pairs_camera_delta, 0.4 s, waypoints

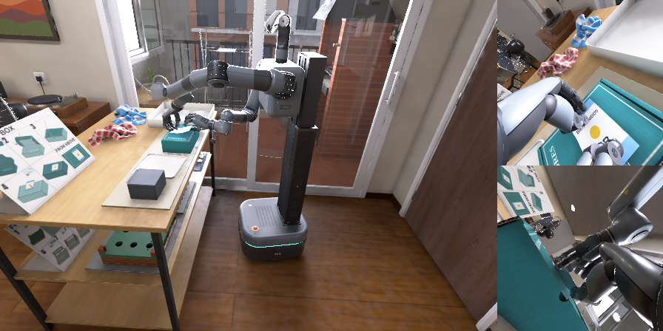R -335 -222 1431, -72 15 68, -62 -60 -51, 25, tips 16 23 123, 25 65 125, 6 65 125, -14 65 121. L -421 -217 1447, 6 85 52, 95 10 -28, 5, tips 17 -36 123, 25 -58 124, 6 -57 125, -14 -58 121. Base. Camera 679, 4 -85 -52

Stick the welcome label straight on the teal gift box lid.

R: position x=-2 y=+1 z=+1 rotation rx=+0.0 ry=+0.1 rz=-0.1 grip=-5 thumb thumb_x=+1 thumb_y=+5 thumb_z=+0 index index_x=+0 index_y=+0 index_z=+0 middle middle_x=+0 middle_y=+0 middle_z=+0 ring ring_x=+0 ring_y=+0 ring_z=+0 | L: position x=+0 y=+7 z=+3 rotation rx=-0.2 ry=+0.4 rz=-0.4 grip=+7 thumb thumb_x=+0 thumb_y=+0 thumb_z=+0 index index_x=+1 index_y=-9 index_z=+3 middle middle_x=+0 middle_y=-6 middle_z=+3 ring ring_x=+0 ring_y=-1 ring_z=+0 | base forward=+0 left=+0 turn_left=+0.0
